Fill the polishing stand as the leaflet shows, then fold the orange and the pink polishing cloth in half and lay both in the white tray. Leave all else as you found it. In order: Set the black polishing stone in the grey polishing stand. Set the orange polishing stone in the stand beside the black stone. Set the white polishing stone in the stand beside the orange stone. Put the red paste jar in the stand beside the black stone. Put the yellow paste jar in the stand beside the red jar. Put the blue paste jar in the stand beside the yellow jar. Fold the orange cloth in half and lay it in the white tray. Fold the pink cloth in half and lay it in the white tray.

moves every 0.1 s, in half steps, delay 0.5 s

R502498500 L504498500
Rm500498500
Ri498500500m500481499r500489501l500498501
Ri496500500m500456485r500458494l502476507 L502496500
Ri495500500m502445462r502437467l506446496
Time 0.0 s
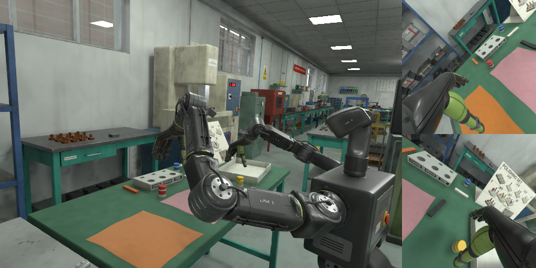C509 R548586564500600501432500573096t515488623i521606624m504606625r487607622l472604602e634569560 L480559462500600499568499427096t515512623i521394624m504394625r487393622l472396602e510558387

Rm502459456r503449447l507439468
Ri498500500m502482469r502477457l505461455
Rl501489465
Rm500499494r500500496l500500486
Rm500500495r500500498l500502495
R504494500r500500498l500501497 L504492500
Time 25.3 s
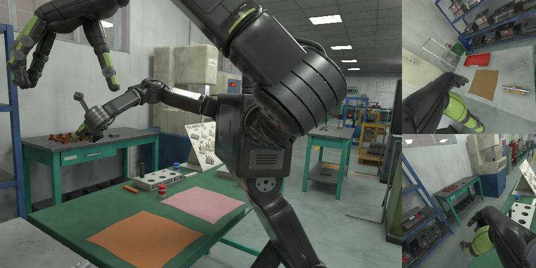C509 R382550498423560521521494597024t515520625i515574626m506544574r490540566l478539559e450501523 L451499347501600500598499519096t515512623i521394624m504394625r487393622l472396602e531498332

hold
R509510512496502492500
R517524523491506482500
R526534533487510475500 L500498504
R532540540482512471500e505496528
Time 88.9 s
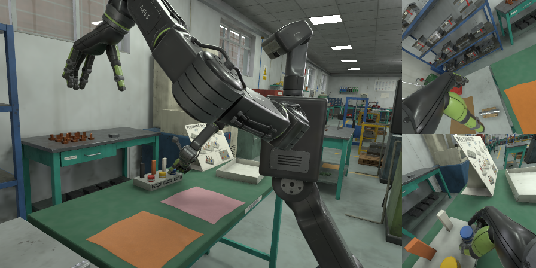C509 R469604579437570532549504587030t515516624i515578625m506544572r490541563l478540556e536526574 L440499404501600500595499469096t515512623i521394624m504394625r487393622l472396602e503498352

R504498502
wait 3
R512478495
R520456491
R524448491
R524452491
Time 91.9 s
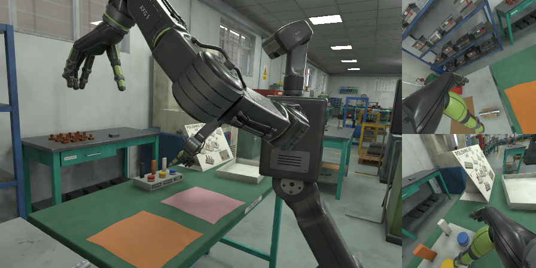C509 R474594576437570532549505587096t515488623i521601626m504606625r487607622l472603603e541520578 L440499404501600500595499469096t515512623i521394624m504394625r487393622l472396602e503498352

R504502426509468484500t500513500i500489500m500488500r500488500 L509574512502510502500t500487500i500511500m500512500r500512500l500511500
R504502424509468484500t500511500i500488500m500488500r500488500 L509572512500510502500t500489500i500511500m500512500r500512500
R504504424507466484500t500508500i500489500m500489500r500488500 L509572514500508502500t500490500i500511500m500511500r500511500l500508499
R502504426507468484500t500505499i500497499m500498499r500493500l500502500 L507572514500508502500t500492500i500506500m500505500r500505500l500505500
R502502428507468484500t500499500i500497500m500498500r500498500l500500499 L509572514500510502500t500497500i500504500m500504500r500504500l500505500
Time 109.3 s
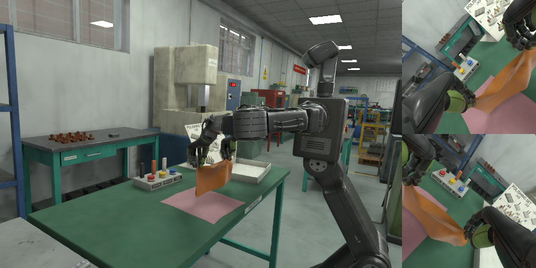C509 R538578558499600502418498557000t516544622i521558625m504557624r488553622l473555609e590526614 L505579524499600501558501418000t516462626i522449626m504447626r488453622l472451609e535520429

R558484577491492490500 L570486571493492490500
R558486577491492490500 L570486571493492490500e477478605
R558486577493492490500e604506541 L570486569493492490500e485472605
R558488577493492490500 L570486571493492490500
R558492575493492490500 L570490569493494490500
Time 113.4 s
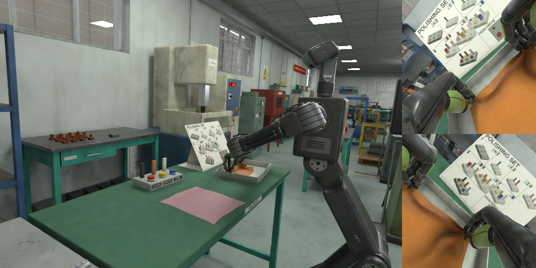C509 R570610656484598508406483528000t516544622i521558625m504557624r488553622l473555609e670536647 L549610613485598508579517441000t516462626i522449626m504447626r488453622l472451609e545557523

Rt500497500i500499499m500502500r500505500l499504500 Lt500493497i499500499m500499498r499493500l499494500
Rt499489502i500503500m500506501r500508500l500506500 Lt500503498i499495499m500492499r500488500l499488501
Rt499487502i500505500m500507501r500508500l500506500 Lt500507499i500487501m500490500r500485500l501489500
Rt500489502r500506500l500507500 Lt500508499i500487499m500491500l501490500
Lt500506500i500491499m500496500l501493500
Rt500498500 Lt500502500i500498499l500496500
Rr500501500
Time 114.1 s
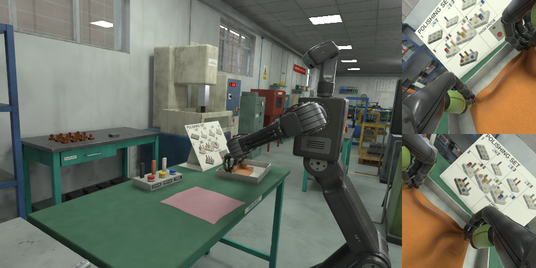C509 R570610655484598508405483528000t516543622i521558625m504557624r488556622l472558609e670536647 L549610613485598508579517441001t515463625i521449626m504446625r487449622l472448609e545557523

R498496498500500502500 L498498498500500502500
R492496502502500506500 L492496500502500504500
R486494505504500508500 L486494505504500508500
R480494507507500510500 L480494507505500512500
R480484507505500510500t500493500i500507500m500507500r500507500l500507500 L480484507505500510500t500507500i500493500m500493500r500493500l500493500
R486468505 L484468505
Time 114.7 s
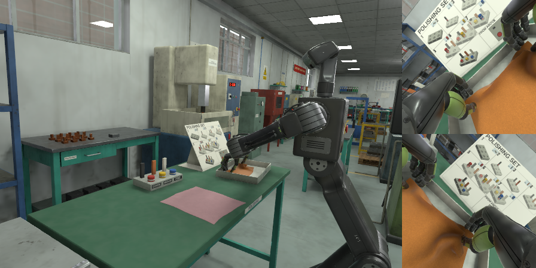C509 R570610655484598508406483528018t515530624i521563625m504564625r488564622l472566609e670536647 L549610613484598508579517441019t515470624i521436625m504436625r487436622l472434609e545557523

R490444505 L490448503m500493500
R496428500500500496500 L496428500500500496500e482464507
R500438496498500494500 L500436498498500494500
R502468494 L500466496
hold
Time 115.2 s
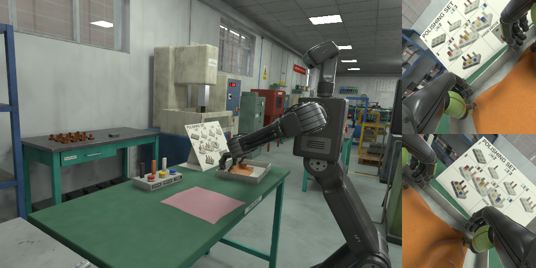C509 R565607658477597511407475527024t515527624i521566625m504567625r488567622l472569609e669537647 L544608615477597511577525441024t515473624i521433625m504434625r487433622l472431609e544556524

R500498498 L500498498m500501500
hold
R495498484 L495498484
R488500459500502498500 L486500459500502500500
R480502429500504498500 L474504431500504498500
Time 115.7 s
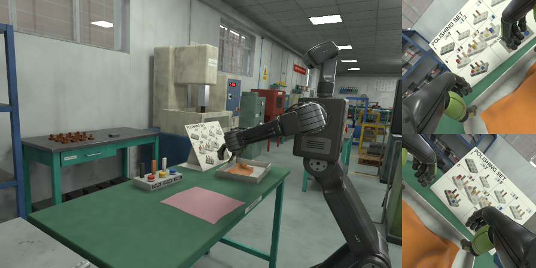C509 R564595658479597510407477528032t515524624i521570625m504571625r488571622l472573609e670532648 L544596616480597510578522441032t515477624i521430625m504429625r487429622l472428609e541550524

R473504405500504496500 L463504410500504496500e452502420
R469504395498504496500 L459504400498504496500e451496408
R469506395498504496500 L461502398498504498500e457494404
R471504397498506496500 L463504400498506498500e465494400
R470504393 L461502398498506496500e468488391
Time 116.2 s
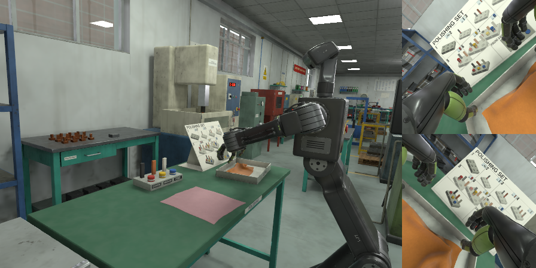C509 R563596655480597510407478528032t515524624i521570625m504571625r488571622l472573609e669533648 L542596613480597510578522441032t515477624i521430625m504430625r487429622l472428609e539551521

R468502393500504498500 L461502398498504496500e476484391
R469502395498504496500 L461502398498504496500
R469502395498504496500 L461502398496504496500
R471504395498504496500 L459502398496506498500
R471504397500506496500 L461502400498506498500e508466389
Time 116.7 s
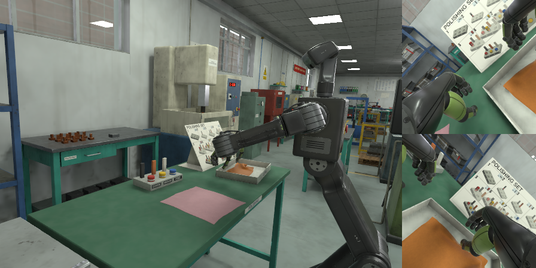C509 R555597628483598509407481533032t515524624i521570625m504571625r488571622l472573609e655541647 L532598587483598509575519437032t515477624i521430625m504430625r487429622l472428609e527550495

R469504395500506496500 L461502398498504496500e516460391
R469504395498504496500 L461500400498504496500e525460395
R469504395498504496500e411510435 L461504398498504496500e533462398
R471506397498504498500e405484437 L461504400498506498500e541460408
R471504397498504498500e402462433 L461506400498506498500
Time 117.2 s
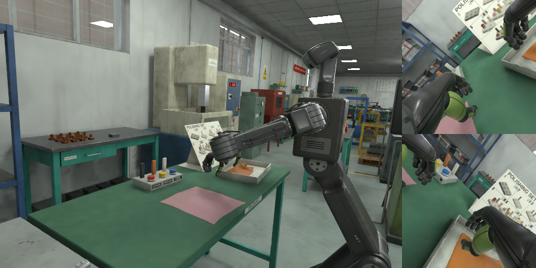C509 R546598600486599507408484537032t515524624i521570625m504571625r488571622l472573609e633551640 L521599560486599508573515433032t515477624i521430625m504430625r487429622l472428609e524546465

R471506397498504496500e406454425 L461506402498504498500
R471508399498506496500e419470414 L463508402498504496500
R471512399e443504405 L463512402498504496500
R471518399498504498500e459522398 L463516402498504498500
R473520409498504498500e469520403 L467518412498504498500
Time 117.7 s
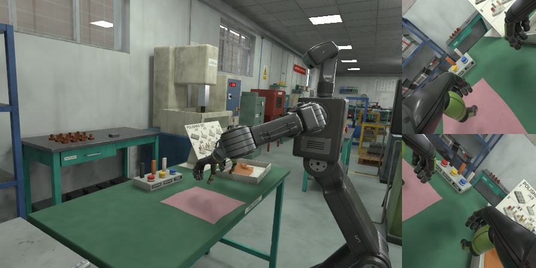C509 R537600572490599506410488541032t515524624i521570625m504571625r488571622l472573609e608555623 L510600532490599507570512430032t515477624i521430625m504430625r487429622l472428609e532535437

R478522429 L474522429
R486520453 L484520453
R493512476 L493512474
R499504490 L500504492
L502500498
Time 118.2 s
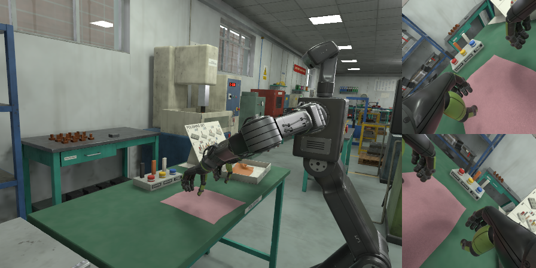C509 R529604544493600505411491546032t515524624i521570625m504571625r488571622l472573609e590551599 L499604505493600505568509427032t515477624i521430625m504430625r487429622l472428609e544526420

hold
hold
hold
hold
R504498504 L506496504
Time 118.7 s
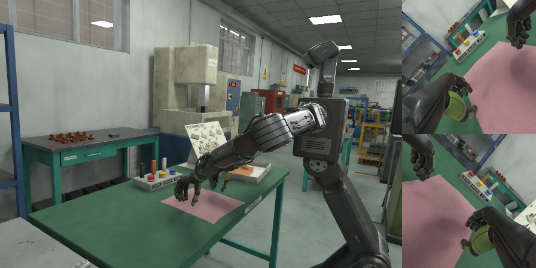C509 R525608532494600505412492546032t515524624i521570625m504571625r488571622l472573609e586554587 L495609494494600505567508426032t515477624i521430625m504430625r487429622l472428609e548524416

hold
L504498504
hold
hold
R502508500 L506508500
R500516500 L508518502
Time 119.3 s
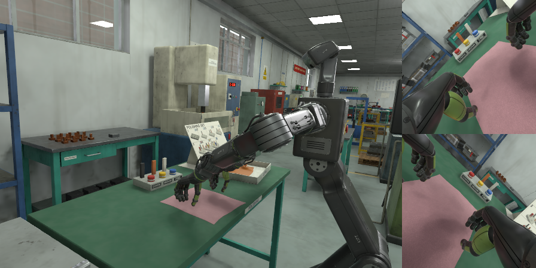C509 R525609532493600505412492546032t515524624i521570625m504571625r488571622l472573609e587554587 L495608494494600505567508426032t515477624i521430625m504430625r487429622l472428609e548524416

R500522500 L508524502
R500522500 L506522502
R500520500 L506520502
R502514500 L504514502
L504506500
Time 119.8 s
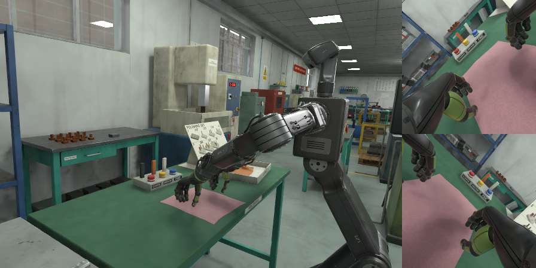C509 R525610532493600505412492546032t515524624i521570625m504571625r488571622l472573609e587554587 L496610494494600505567508426032t515477624i521430625m504430625r487429622l472428609e548524417

hold
hold
Rt501498501
L500504500
R498504504 L498502502t501501501
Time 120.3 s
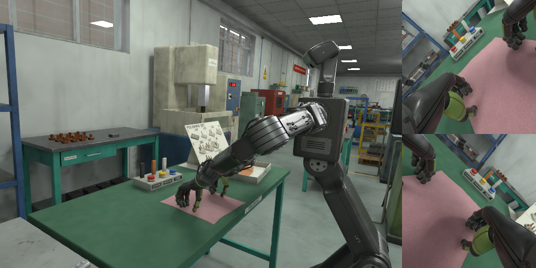C509 R525614532493600505412492546031t514524624i521570625m504571625r488571622l472573609e587556585 L497615494494600505567508426032t514477624i521430625m504430625r487429622l472428609e546526418

R494502508t502498501 L492500506
R487502515 L485500513t501500501
R479502519 L481502517t501498500
R479504519 L481504517
R485504517t501507499 L483504513t500490499
R491504512t501510499 L488504509t500487498
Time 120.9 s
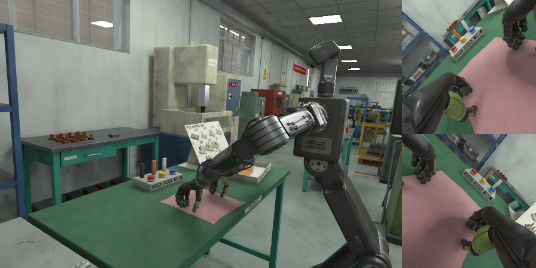C509 R524614532494600505412492546032t514523624i521570625m504571625r488571622l472573609e587556585 L496615494494600505567508426033t515478624i521430625m504430625r487429622l472428609e546526418

Rt501511498 Lt500485498
Rt500512498 Lt500484497
Rt500512498 Lt500487498
Rt500510498 Lt500490498
Rt500507499 L500500502t500493499
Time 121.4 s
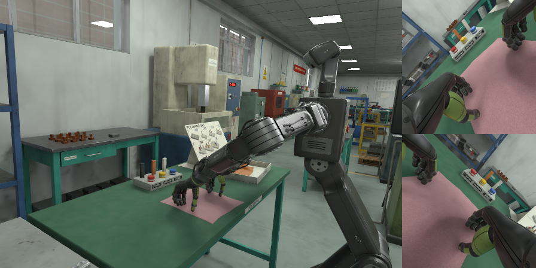C509 R521614535494600504412493546039t516516625i521570625m504571625r488571622l472573609e587554586 L493615497495600504567507426041t516486625i521430625m504430625r487429622l472428609e543528421

hold
Rt500503500 Lt500498500
Lt500501500
R502500504t499502500 Lt500503501
R503502510t499501500 L496498498t500504501
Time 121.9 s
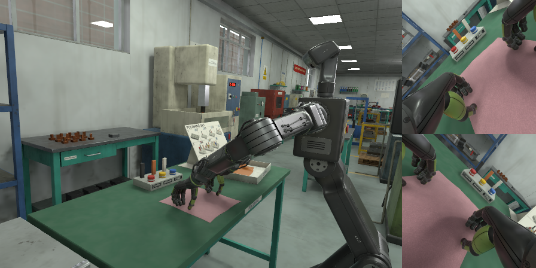C509 R520615535494600505412492546029t516526624i521570625m504571625r488571622l472573609e587554586 L492615498494600505567507426027t515472623i521430625m504430625r487429622l472428609e543528421

R503502516t499500500 L490498497t500505501
R497502510t498500500e502506498 L494500504t498506501
R488502501t497499500 L503500516t497506501
R488502503 L501500514t497505501
R491502511 L494500506
L494502502
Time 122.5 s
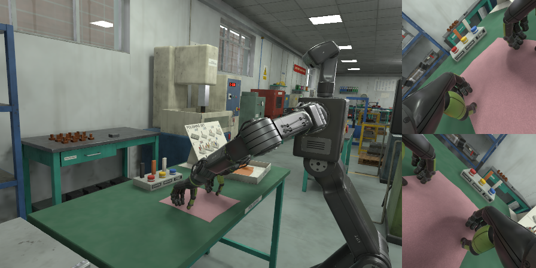C509 R520614536493600504412492546029t517526624i521570625m504571625r488571622l472573609e587554586 L491615498494600505567508426027t517471624i521430625m504430625r487429622l472428609e543528422

hold
R500502506t501506499 Lt500499500
Rt501507499 L500502500t500498500
Rt501508499 Lt500497500
hold
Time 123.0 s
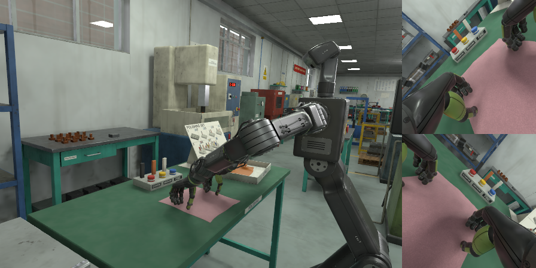C509 R518614537494600505412492546035t514520625i521570625m504571625r488571622l472573609e587554586 L490615500494600505567508426034t514479625i521430625m504430625r487429622l472428609e541529423

R500502506498500498500 L500502500498500498500t500496499
R498504506496500494500t500507499 L500504502496500494500
R498502504494502494500t500504499r500495500l500495500 L500504504496500494500t500495499r500505500l500505500
R500502504496502496500t501507499i500498500m500498500 L502502502496500494500t500491499i500502500m500501500
R504502502498500498500t500499500i500501500m501500500 L504502500t500499500m500503500r500503500l500503500
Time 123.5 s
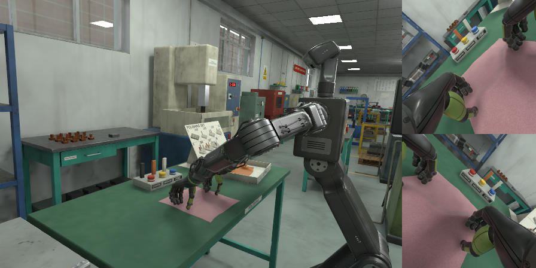C509 R518614537494600505412492546033t515522624i521570625m504571625r488571622l472573609e587554586 L490615500494600505567507426035t515479625i521430625m504430625r487429622l472428609e541529423

R506500500t501504500i500499500m500499500 L506500500t500499500i500501500m500501500r500502500l500501500
R506500498t501509498i500497499m500498499r500499500 L506500498t501495499i500501500r500502500l500501500
R506500498500500500500t501512497i500494499m500496499 L506500498t501497500i500502500m500503500
R506500498r500499500l501499500 L508500498t501496500i500504500r500503500l500503500
R506498498m500497500r500499500 L508500498t500496500i500504500m500504500
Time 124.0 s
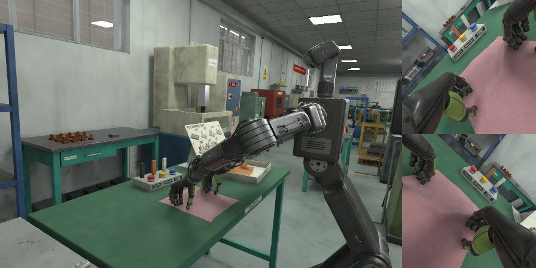C509 R518615537498600501412498547029t515525624i521569625m504570625r488567622l472568609e587554587 L490615499499600501567501426031t515476624i521430625m504431625r487433622l472432609e540528424

R508498498t500503500i500498500m500497500r500498500l500498500 Lt500496500i500504500m500504500
Rt499493503i500501501m500498501r500498500l500498500 Lt501500500i500499500m500499500r500502500l500503500
Rt499494503i500500501m500496500 Lt501496499i500502500m500501500r500503500l500503500
Rt499492502i500501501m500499500r500498500l500498500 Lt501491498i500504499m500502500r500503500l500503500
Rt500502500i500499500r500498500l500498500 Lt502487497i500507498m500504499
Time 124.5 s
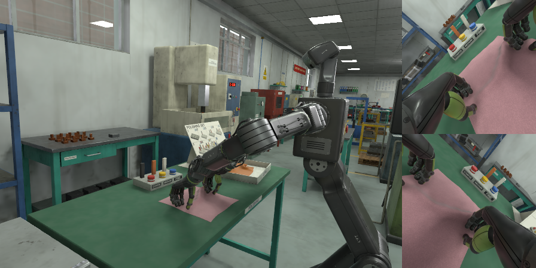C509 R518615537498600501412498547014t516537621i521564624m504568624r488565622l472567609e587554587 L490615499499600501567501426024t515473624i521434625m504434625r487436622l472434609e541528424

Rt500507498i500497499m500498499r500498500l500497500
Rt501511497i500495498m500497499 L504498502t501492498i500503499m500502499r500502500l500502500
Rl500499500 Li500502500m500502500
Rr500499500 Lt500499500
Ri500498500m500498500 Lt500501501i500500501r500501500l500501500
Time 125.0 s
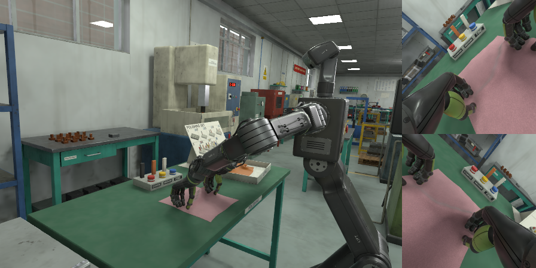C509 R519615536498600501412498547017t515533623i521564625m504565625r488562622l472564609e587555587 L491616498499600501567501426012t515465623i521440624m504438625r487440622l472438609e541528423

Lt499502501r500502500l500502500
Rr500499500l500499500 Lt499503502
Ri500498500 Lt499503501r500502500
R502492500502500500500t500500501i500499500 L502490500t500504501i500499501m500500501r500499500l500499500
R504482500502500502500t499492502i500503501m500502500r500504500l500504500 L504482500502500504500t500506501i500496501m500497501r500495500l500495500
R504476500504500506500t499483503i500510501m500507501r500509500l500509500 L506476500504500506500t500514502i500488501m500490501r500486500l500487500
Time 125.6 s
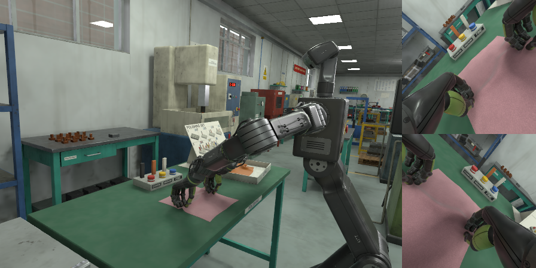C509 R519615536498600501412498547005t516542621i521560624m504563624r488560622l472562609e587555587 L491616499499600501567501426003t516459622i521443624m504441624r487443622l472441609e541528423

R502474502504500506500t499483502i500510501m500508501r500509500 L508474498504500506500t499513501m500490500l500489500
R500476502504500506500r500507500l500507500 L510474495504502506500i500492500r500491500l501491500
R498480504r500504500l500504500 L512482493t500504500m500497500
R496488504502500502500i500501500 L514490493502500502500
R498496504 L512496495
L508498498
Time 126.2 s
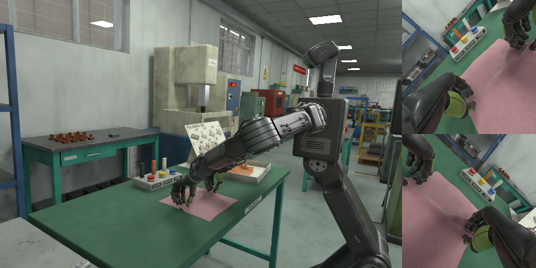C509 R519611536496600503412495546025t515528624i521568625m504568625r488567622l472569609e586553587 L491612498496600503567505426025t515473624i521433625m504433625r487433622l472431610e543527421

R502498502
hold
hold
R504510500 L500508502
R506520498 L498520504
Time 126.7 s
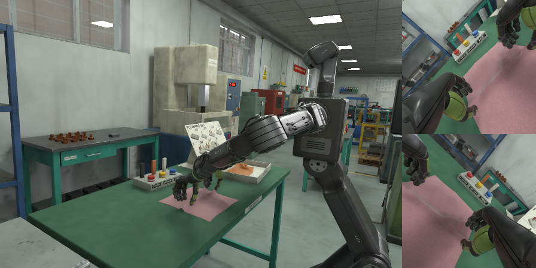C509 R518609537494600505412492546032t515524624i521570625m504570625r488571622l472573609e586551588 L493609497494600505567508426032t515477624i521430625m504430625r487430622l473428609e546525419

R504522498 L500522504
R502516500 L502516502
R502510502 L502510500
R504508502 L504508502
hold
R502500502 L500500504
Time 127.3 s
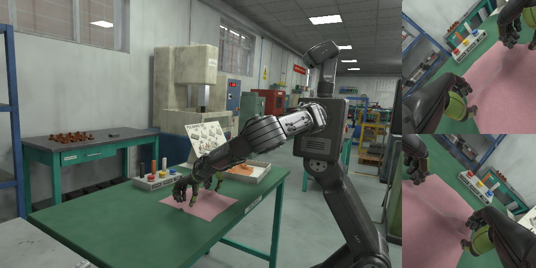C509 R518611537494600505412492546032t515523624i521570625m504570625r488571622l472573609e586552587 L493612497494600505567508426032t515477624i521430625m504430625r487430622l473428610e545526419

R498500504e502508494 L496500506
R496500504 L492500508
R496500506 L490500509
R496500506 L492500508t501496499
R496500506t500502500 Lt500495499
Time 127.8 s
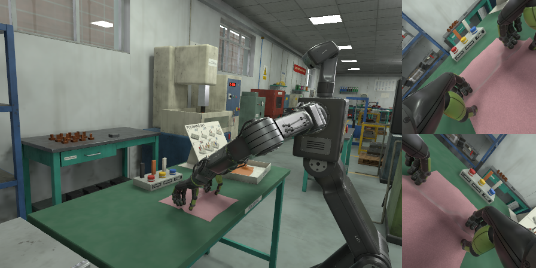C509 R518614537494600505412492546031t515524624i521570625m504570625r488571622l472573609e586554586 L493615497494600505567508426032t514477624i521430625m504430625r487430622l473428609e544528421

L498500504t500493499
Rt500505500 L500500502
R502500504500500502500 Lt500494500
Rt500506500
Rt500505500 Lt500494500
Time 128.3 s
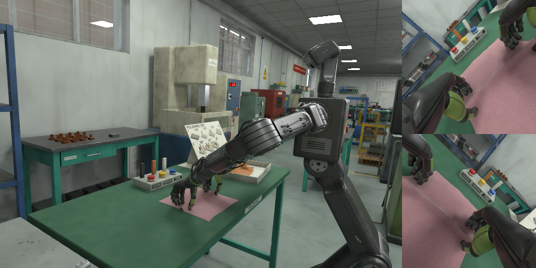C509 R517614538494600505412493546035t515521624i521570625m504570625r488571622l472573609e587554586 L491615499494600505567507426036t515481625i521430625m504430625r487430622l473428610e542528422

R500500502500500500500t500505499 L500500500500500500500
R498500504496500494500t500505499 L498500502496500496500t501494499
R498500504493500490500t500506499i500497500m500497500r500497500l500497500 L498500504494500492500r500504500l500504500e487494513
R502498502t500505499i500498500m500499500r500494500l500495500 L500498502496500494500t500493499i500502500m500501500r500506500l500506500
R506496498498500500500t500509498i500496499m500498499l500495500 L504496500498500498500t499500500i500504500m500505500l500503500
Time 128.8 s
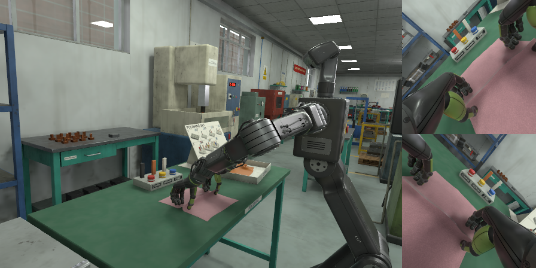C509 R517614538494600505412492546034t515522625i521570625m504570625r488571622l472573609e587554587 L491615499494600505567507426033t515478625i521430625m504430625r487430622l473428610e542528422

Rt501512497i500495499m500497499r500496500l500496500 L508498498t499502500i500505500l500503500
R508496498 L508496498i500505500m500505500r500504500l500504500
R506498498t501506499i500496500m500497500r500498500l500498500 L508496496t500502500i500505500m500505500
R506498498t499495503i500499501m500497501r500495500l500495500 Li500505500m500505500r500506500l500506500
R506498498t499495503i500499501m500497501r500495500l500494500 L506498498i500505500m500505500
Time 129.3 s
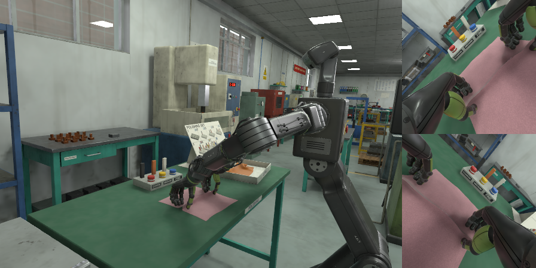C509 R517615538499600501411498546025t515528624i521568625m504569625r488567622l472569609e587554587 L490615499499600501567502426026t515471624i521431625m504430625r487434622l473432610e540527424

R506498498t499497502i500498500m500496500r500495500l501494500 Li500505500m500505500r500506500l500506500
R506498498t500503500i500496500m500495500r500495500l501494500 L506498498i500505500m500505500r500506500l500506500
R506496498t500504500i500496500m500495500r500495500l500494500 L506498500i500505500m500505500r500506500l500506500
Rt500504500i500496500m500495500r500494500l500494500 L506498500i500505500m500505500r500506499l500506500
Rt500503500i500496500m500495500r500494500l500494500 Li500506500m500505500r500506499l500506500
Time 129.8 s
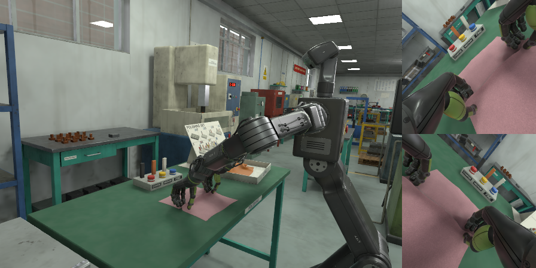C509 R518615537498600501411498546011t516538622i521563625m504565625r488563622l472565609e587554587 L491615498499600501567502426022t515475624i521438625m504438625r487439622l473437610e541527423

Rt500504500i500496500m500495500r500494500l500494500 Li500506499m500505500r500505500l500505499
Rt500504500i500496500m500495500r500494500 Li500507498m500505500
Rt500504500i500495500m500495500 Lt500496500i500502499m500501499
Rt500506500i500495500m500494500 Lt501491499i500502499m500501499
Ri500494499m500493499 Lt500491500i500501500m500503500
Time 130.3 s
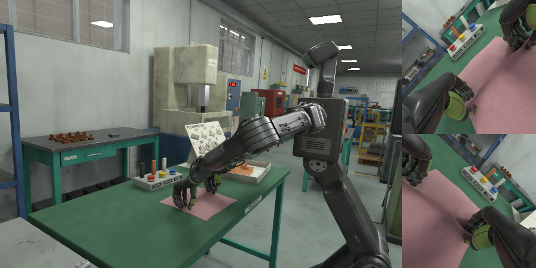C509 R519614537498600501411498546006t515537624i521558625m504558625r488554622l472555610e587554587 L492615498499600501567502426015t515475624i521445626m504445625r487448622l472446610e542527422

Rt500503499i500493498 L504496502t500493500
R504496500t500508497i499494498m501495497 L502492502t500494500
R504490500t500514495i499492497m501494496 L502488500t500492500
R504482500t501519494i498490497m501494497 L504482500
R504474500t501520494 L504474500t500492500
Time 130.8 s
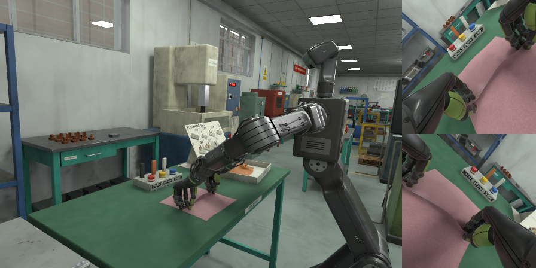C509 R518614537498600501411498546000t515539626i521554626m504553627r487547622l472549610e587554587 L492615497499600501567502426005t515471624i521452624m504451625r487453622l472451609e542527422

R504466500 L504466500t500491499
R504464500 L506462500t500491499
R504468500i500490496m500493496 L506466500t500490499
R504476500 L504476500t500492498
R502484500 L502486500t501488495i499505498m500505497
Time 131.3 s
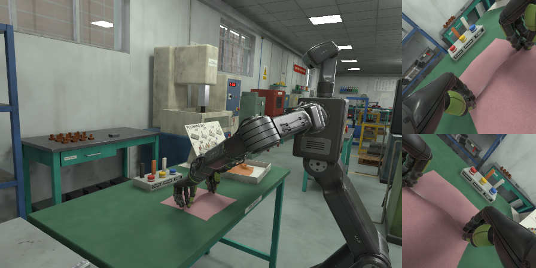C509 R519612537498600501411498546000t515538626i521554626m504551626r488547622l472549610e587553588 L492613498499600501567502426000t515466625i521452625m504452626r487453622l472451609e542526422

R502492500 L502492502t501482493i499509496m501507496
Lt501480493
Lt501481494
hold
hold
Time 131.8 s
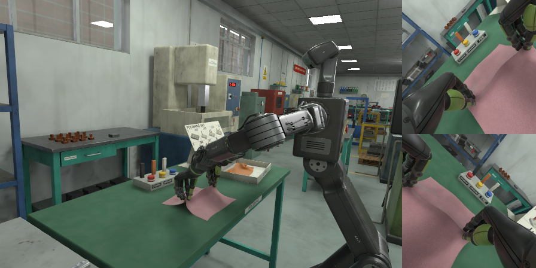C509 R519605536498600501412498547000t515539626i522554627m503552627r488547622l472549610e585550589 L493605497499600501567502426000t515461626i521451625m504450627r487453622l472451609e545524419

R504472502 L504472500
R504446502e492480502 L504446500502500502500
R504422500502500502500e486456505 L504422500
R506412502504500504500e482438509 L508412502502500502500
R517410517e487428527 L519412517
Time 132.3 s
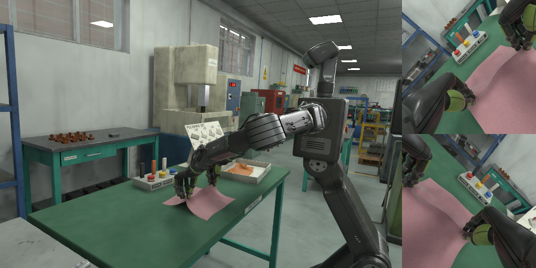C509 R519604536498600501412498547000t515539626i522554627m503552627r488547622l472549610e585549589 L492605497499600501567502426000t516460626i521451625m504449627r487453622l472451609e545524419

R532424536500498500500e498434546 L534424534
R547444556500498498500 L549444554498498500500
R558468569498498496500 L562468567498496498500
R562480575498496494500 L566480573498496496500
R562482575498496494500 L566482573498498494500
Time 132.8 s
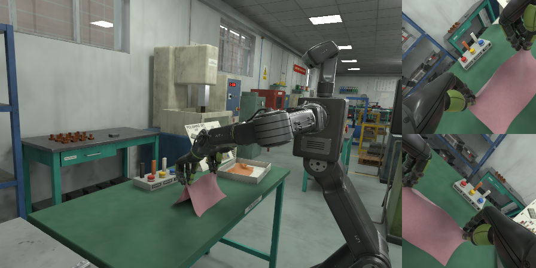C509 R520585538496600503412495547000t515539626i522554627m503552627r488547622l472549610e582537593 L494586498497600503567504426000t516460626i521451625m504449627r487453622l472451609e550521415

R564484575498496494500 L568484571498498494500e450498549
R564486573e558500575 L570484571498498496500e445496559
R564486575498498496500e564500573 L570484573498496496500e446498571
R564488573498496494500e570498569 L568488571498496496500e444502579
R564488573498496494500 L568488571498498496500e448500589
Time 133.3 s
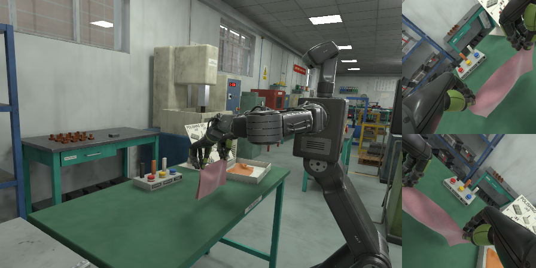C509 R533576553498600501410498544000t515539626i522554627m503552627r488547622l472549610e588530609 L507577513499600501569502428000t516460626i521451625m504449627r487453622l472451609e544521419

R564488573498498494500 L570488573498498494500e451498601
R564490573498498496500 L570488573498498494500e455494606
R564490573498496496500 L568488571498498496500
R564490573498496496500 L570490571498496496500
R564490573498498496500 L570490573498496496500
